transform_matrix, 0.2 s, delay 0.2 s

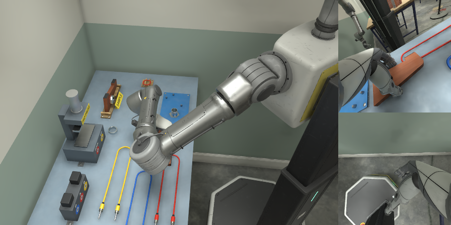R 82 -329 633, -5 72 -69, 26 -66 -70, 104, tips 9 -10 133, 25 112 135, 6 113 135, -11 113 131. L 339 396 840, -11 10 -99, 67 74 0, 74, tips 11 -6 134, 25 -96 136, 7 -95 136, -11 -96 131. Base. Camera -371 835 1904, 58 -38 -72, -55 -83 0
right matrix: 0.964 0.263 -0.049 0.082 0.217 -0.661 0.719 -0.329 0.157 -0.703 -0.694 0.633; gripper: 0.104; thumb: 0.009 -0.010 0.133; index: 0.025 0.112 0.135; middle: 0.006 0.113 0.135; ring: -0.011 0.113 0.131
left matrix: -0.736 0.667 -0.114 0.339 0.660 0.745 0.099 0.396 0.151 -0.002 -0.989 0.840; gripper: 0.074; thumb: 0.011 -0.006 0.134; index: 0.025 -0.096 0.136; middle: 0.007 -0.095 0.136; ring: -0.011 -0.096 0.131
base: 0.000 0.000 0.000

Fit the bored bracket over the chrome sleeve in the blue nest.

right matrix: 0.963 0.264 -0.049 0.082 0.217 -0.661 0.718 -0.329 0.157 -0.702 -0.694 0.633; middle: 0.007 0.113 0.135
left matrix: -0.742 0.661 -0.111 0.339 0.652 0.750 0.105 0.397 0.153 0.005 -0.988 0.839; gripper: 0.062; thumb: 0.013 -0.012 0.134; index: 0.025 -0.090 0.135; middle: 0.007 -0.089 0.136; ring: -0.011 -0.090 0.131
